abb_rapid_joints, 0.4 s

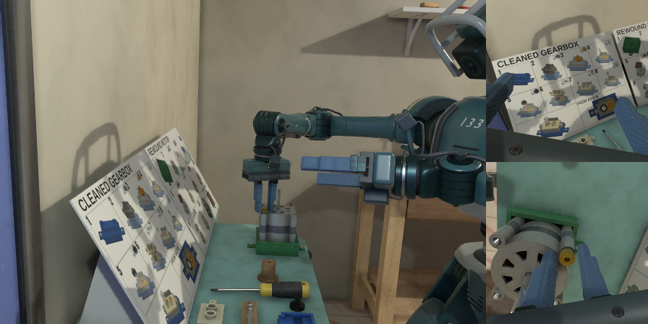R joints 86 34 -82 90 -94 95 -52, 502 -153 122, 0 0 -100, 96 30 0, 24. L joints 35 84 -35 138 14 -26 -130, 476 220 297, 89 -45 -7, -44 -81 -38, 110. Torso joints 397. Base. Camera 670 921 453, -10 -98 -20, -99 9 4
T_ROB_R: MoveAbsJ [85.7,34.4,-82.5,90.5,-93.6,95.2,-51.5], vmax, fine, tool0;
T_ROB_R: g_MoveTo 23.6;
T_ROB_L: MoveAbsJ [34.7,83.6,-35.1,138.0,13.7,-25.7,-129.9], vmax, fine, tool0;
T_ROB_L: g_MoveTo 110.0;
Set_torso [396.8];
Set_base [0.0,0.0,0.0];

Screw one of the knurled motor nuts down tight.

T_ROB_R: MoveAbsJ [86.1,34.5,-82.9,90.5,-93.3,94.8,-102.8], vmax, fine, tool0;
